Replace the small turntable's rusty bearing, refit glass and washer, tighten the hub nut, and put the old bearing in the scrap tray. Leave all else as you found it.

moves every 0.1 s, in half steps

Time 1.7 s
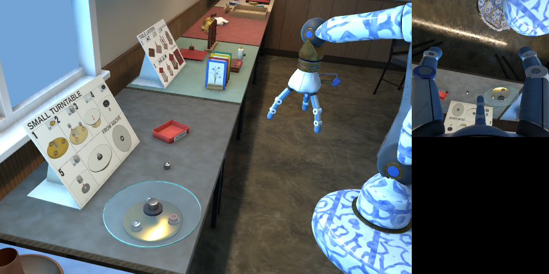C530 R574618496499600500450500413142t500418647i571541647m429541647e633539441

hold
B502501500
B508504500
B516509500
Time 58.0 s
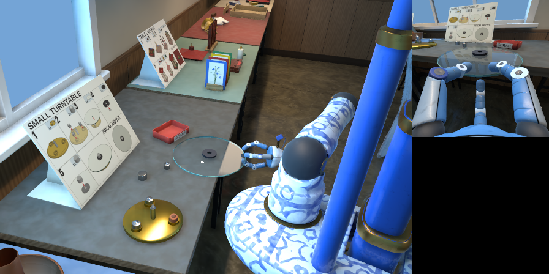C530 R549688547400495497495550586036t500473646i523513647m477513646e616618515

R562470502500498493500
R536436502501500483500
R509406499502500476500
R477400500501498471500
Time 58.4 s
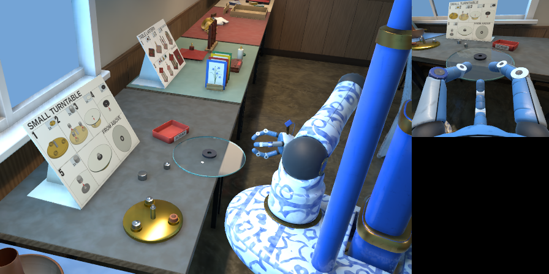C530 R557673547400509497502550587037t500473646i523513647m477513646e616600511

R447412502503496470500
R413444503504496472500
R387476503504496472500
R377492505505496474500
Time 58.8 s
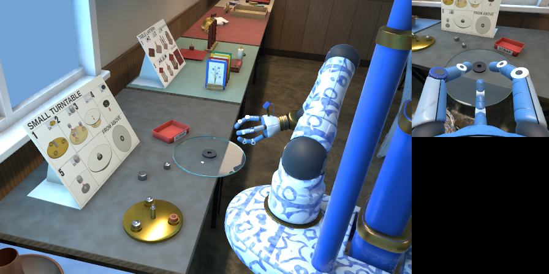C530 R537664548405530495510546588037t500473646i523513647m477513646e602578508

R373492502505496474500
R373492499505496474500
R373494491504496472500
R378494473506496471500
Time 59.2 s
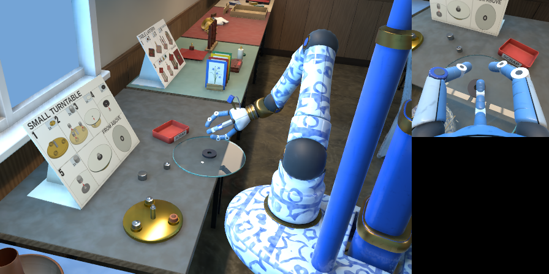C530 R511663547413548493515541590037t500473646i523513647m477513646e584568508

R385492453506496468500
R390490438507496465500
R394492429507496465500
R400492423506494468500
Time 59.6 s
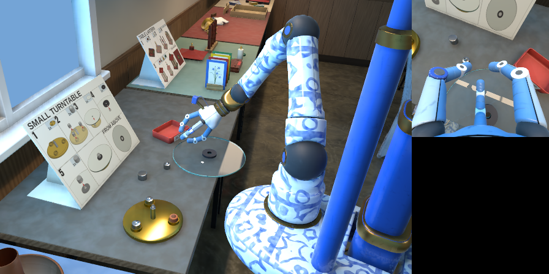C530 R487662534427568493521532592037t500473646i523513647m477513646e566558499

R408490413505494466500
R428490401507494465500
R449490388507496465500
R463492380507496465500
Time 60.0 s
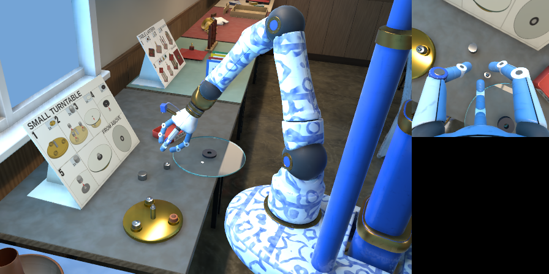C530 R473661512447584493525523594037t500473646i523513647m477513646e550550483

R470494378507494465500
R482492378505494466500
R495492377505496466500
R516494376505496466500
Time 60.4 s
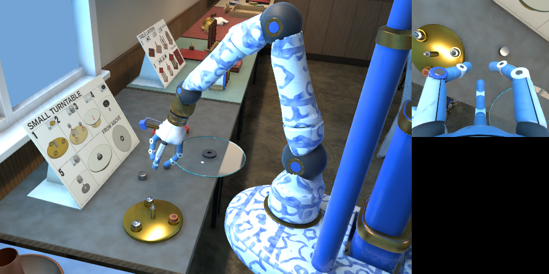C530 R471660486469595496525512596037t500473646i523513647m477513646e543545463

R533496380506496468500
R543494383505496469500
R546496386505496469500
R544510394505496469500
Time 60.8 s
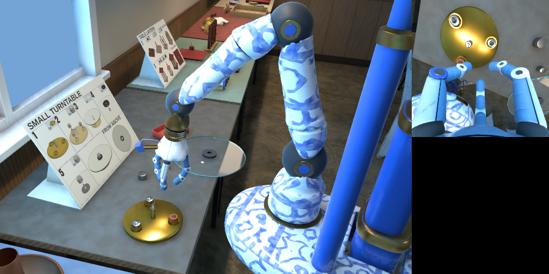C530 R480659461490599500524503597037t500473646i523513647m477513646e546542451

R537526407502496473500
R525540441501498483500
R512544474
R505530492
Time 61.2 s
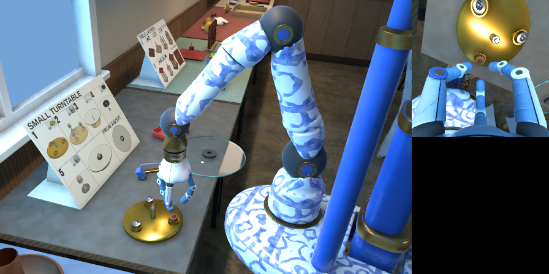C530 R484666450500600501523499597037t500473646i523513647m477513646e540544448

hold
hold
hold
hold
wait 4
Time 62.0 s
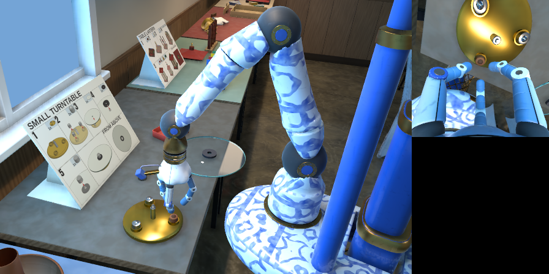C530 R485668450500600500523500597037t500473646i523513647m477513646e539544448

R500522500
R500544500
R500550500
R500540500
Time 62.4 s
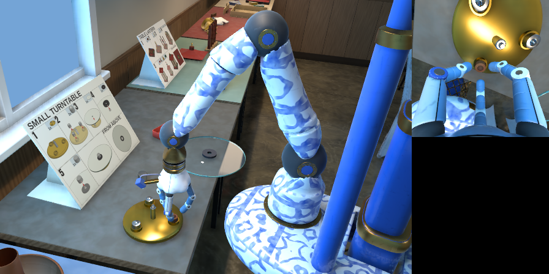C530 R484676450500600500523500597037t500473646i523513647m477513646e533547448

R500530500
R500520500
hold
hold
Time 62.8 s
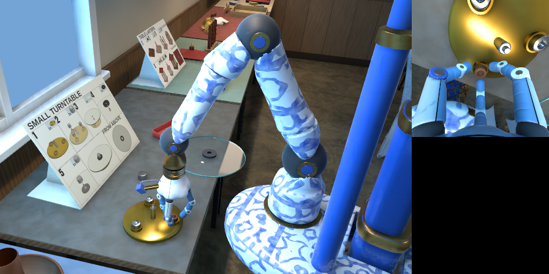C530 R484680450500600500523500597037t500473646i523513647m477513646e529549449

hold
R500500500
Rt500502500i498499500m502499500
Rt500505500i496497500m504498500
Rm504498500
Rt500505500i496497500m504498500
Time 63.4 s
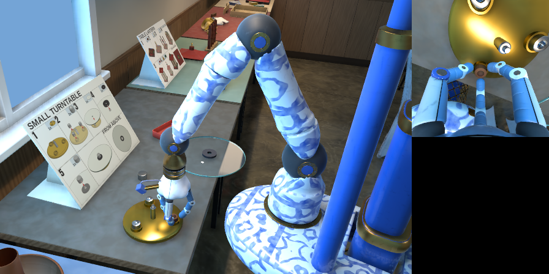C530 R484680450500600500523500597031t500477646i520512647m480512646e529549449

Rt500505500i495498500m504497500
Rt500505500i495498500m504497500
Rt500505500i495498500m504497500
Rt500501500i499499500m501500500
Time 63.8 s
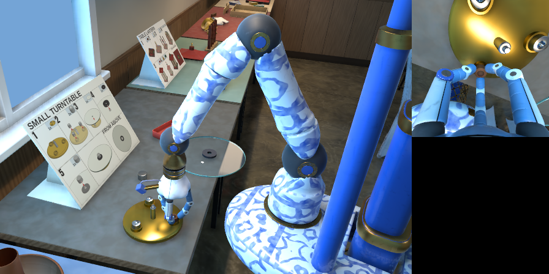C530 R484680450500600500523500597021t500482647i516509647m484510647e529549449

Rt500503498i495497497m505497497
Rt500506496i491494494m509495495
Rt500509496i488493494m511494494
hold
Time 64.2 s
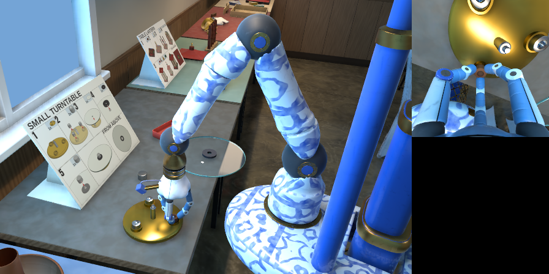C530 R484680450500600500523500597019t500483646i515508646m485509646e529549449

hold
R500472500
R499444503500498500500
R500428516500494500500
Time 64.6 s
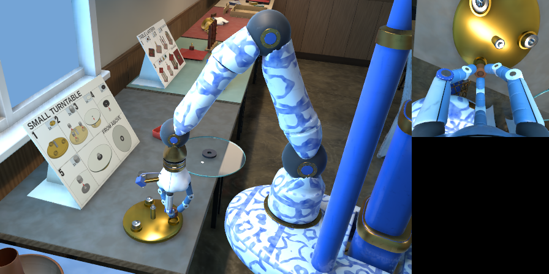C530 R484672450500600500521500598019t500483646i515508646m485509646e534546448

R498430536499490498500
R494452567499476498500
R493478593499464498500
R492494607500458500500
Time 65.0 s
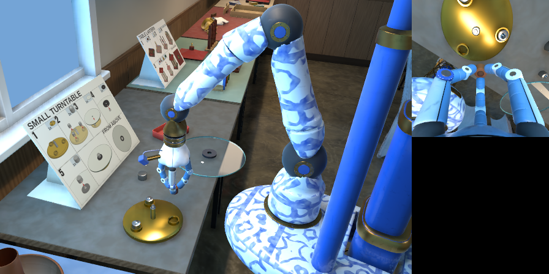C530 R483663466500600500502500600019t500483646i515508646m485509646e541544452

R494500609500458500500
R492500610500458500500
R492502610500458500500e484514554
R493512605501458502500
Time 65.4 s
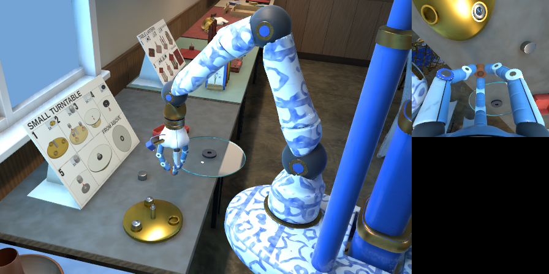C530 R482664487500600499474501597019t500483646i515508647m485509646e537547462

R493526597501460502500
R495554566503474501500
R498578532
R500574507
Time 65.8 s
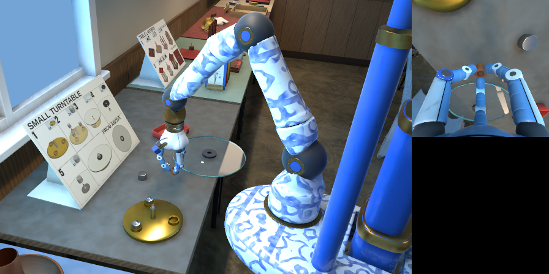C530 R482677502500600500456501590019t500483646i515508647m485509646e530553473

R500556500
R501536497500500500500
R501520497i489495494m509494495
R500510500
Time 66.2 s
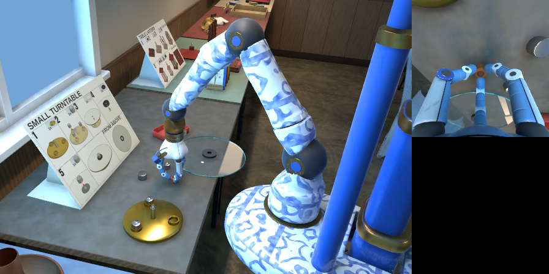C530 R482683502500600499456501590019t500483646i515509646m485509646e525557477

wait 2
Rt500506497i492496496m508496496
Rt500502499i497498499m503498499
Rt500499500i501500500m499500500
Rt500499500m499501500
Rt500498500i501501500m499501500
Rt500498500i502501500m498501500
Ri501501500m499500500
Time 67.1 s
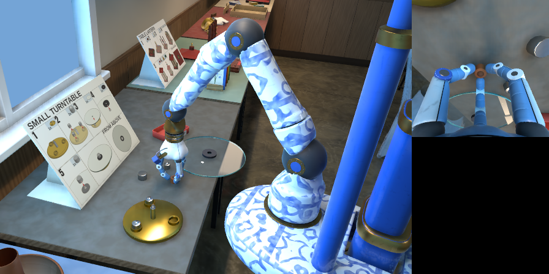C530 R482684502500600500456500590024t500480646i517510647m482510646e525557477

R500482500t500495500i505503500m495503500
R500456500t500494500i505503500
R493438516500504500500i505502500
R484436540500506500500i503501500
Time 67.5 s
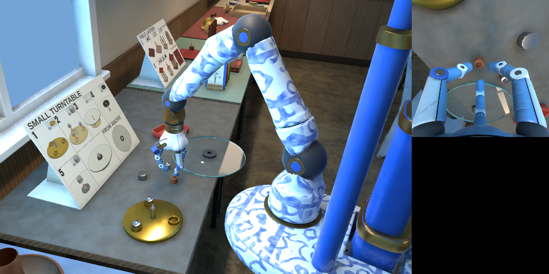C530 R481674504500600500458500591035t500474646i522513647m477513646e529554474

R475456567500510500500
R467480588500514500500
R469504580500512500500
R479522555500508500500
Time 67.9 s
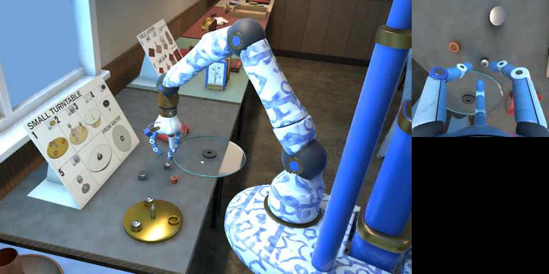C530 R475671520500600499465501594036t500474646i523513647m477513646e527558480

R490522527
hold
R501500502
hold
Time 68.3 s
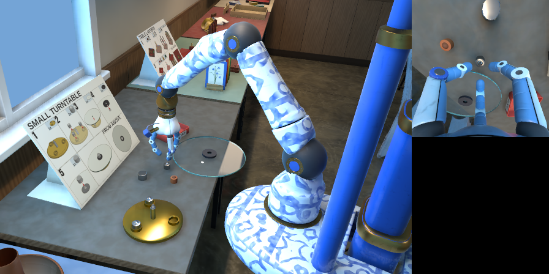C530 R474673522500600499466501594036t500474646i523513647m477513646e525561483

R500500500
hold
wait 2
R500520500
R499540498
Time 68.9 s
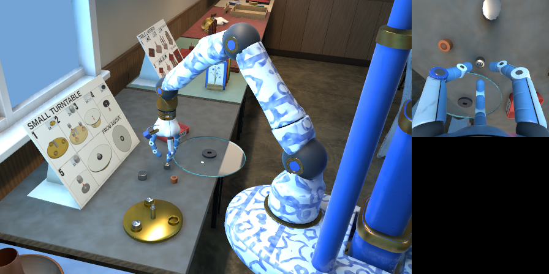C530 R474676522500600500466500594036t500474646i523513647m477513646e524562483

R499544498
R500534500
R502524499
R500516500
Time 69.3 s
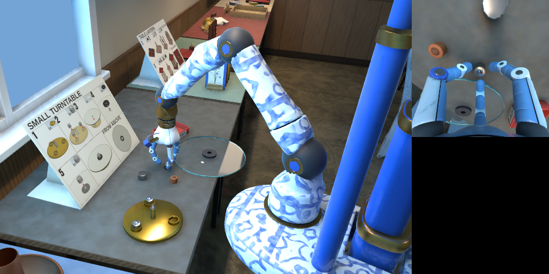C530 R474683522500600500466500594036t500474646i523513647m477513646e521565485

R499508498
hold
R502500499
hold
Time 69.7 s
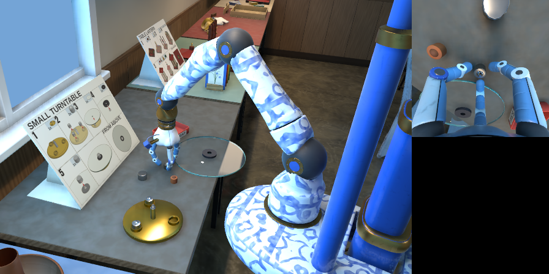C530 R474684522500600500466500594036t500474646i523513647m477513646e521566486

Rt500502500i498499500m502499500
Rt500505500i496498500m504498500
hold
Rt500505500i496498500m504498500
Rt500505500i496498500m504498500
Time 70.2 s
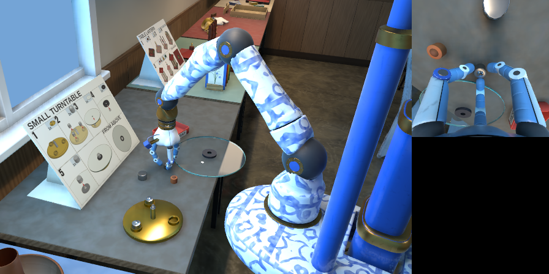C530 R474684522500600500466500594027t500479646i519511647m481511646e521566486

Rt500505500i496497500m504498500
Rt500505500i496497500m504498500
Rt500499500i496497500m500499500
Rt500503498i496498498m503498498
